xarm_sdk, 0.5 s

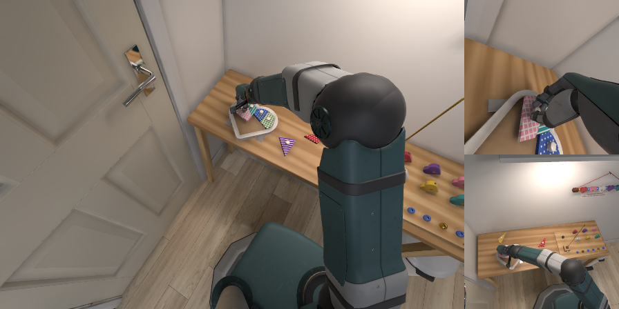R 453 500 49, 5 0 -100, 59 81 3, 7, tips 15 35 125, 24 56 126, 6 58 126. Camera -9 211 689, 37 28 -89, 59 -80 0
arm.set_servo_cartesian([452.6, 499.9, 48.6, 178.3, 2.5, 143.8])
arm.set_gripper_position(63)
arm.move_thumb(15.3, 34.8, 124.6)
arm.move_index(23.6, 55.9, 126.0)
arm.move_middle(6.4, 57.9, 126.0)

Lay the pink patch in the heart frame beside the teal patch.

arm.set_servo_cartesian([456.2, 503.4, 37.6, 177.4, 2.7, 144.3])
arm.set_gripper_position(0)
arm.move_thumb(15.3, 40.2, 123.2)
arm.move_index(23.0, 53.6, 125.3)
arm.move_middle(6.3, 55.0, 125.0)
